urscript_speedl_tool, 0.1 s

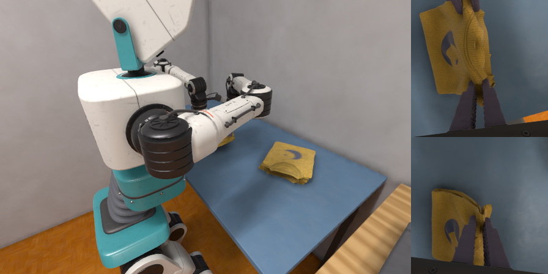R 101 448 817, -10 99 2, 34 6 -94, 12. L -27 448 771, 5 100 8, 34 6 -94, 11. Base. Camera 555, -2 50 87, 100 4 0

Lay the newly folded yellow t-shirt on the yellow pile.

speedl(in_tool([0.000, -0.004, -0.013, 0.00, 0.00, 0.00]), a=5) # right
rq_move(241) # right
speedl(in_tool([0.001, -0.005, -0.012, 0.02, 0.00, 0.01]), a=5) # left
rq_move(241) # left
set_base([0.000, 0.000, 0.00])
